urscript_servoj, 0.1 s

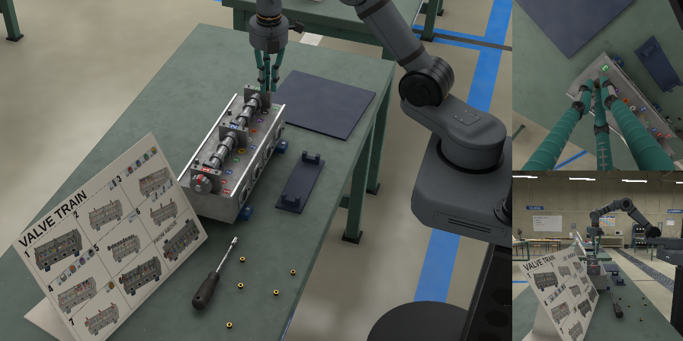R joints 31 -22 37 79 -21 75 -121, 614 -156 175, 0 0 -100, -100 0 0, 17. Torso joints 756. Base. Camera 58 1404 1320, 27 -70 -66, -93 -36 1
servoj([0.5493, -0.3755, 0.6513, 1.3741, -0.3717, 1.3173, -2.1087])
rq_move(222)
set_torso([0.756])
set_base([0.000, 0.000, 0.0000])

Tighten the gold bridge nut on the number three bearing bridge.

servoj([0.5813, -0.4160, 0.6614, 1.3547, -0.3731, 1.3312, -2.5284])
